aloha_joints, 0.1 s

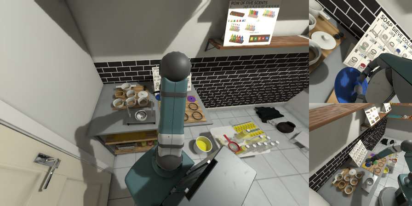R joints 41 25 121 -3 -1, 463 -333 948, 0 -1 -100, 76 -65 1, 1, tips 18 34 107, 19 55 109, 7 45 63. Torso joints 649. Base. Head -39 49. Camera 1 123 1598, 51 -42 -75, -63 -77 0
[0.720, 0.428, 2.106, -0.044, -0.010, 0.01, 0.018, 0.034, 0.107, 0.019, 0.055, 0.109, 0.007, 0.045, 0.063, 0.649, 0.000, 0.000, 0.000, -0.688, 0.849]

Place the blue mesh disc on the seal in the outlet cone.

[0.622, 0.350, 2.154, 0.002, 0.004, 0.00, 0.018, 0.038, 0.104, 0.020, 0.047, 0.104, 0.007, 0.045, 0.063, 0.649, 0.000, 0.000, 0.000, -0.687, 0.849]
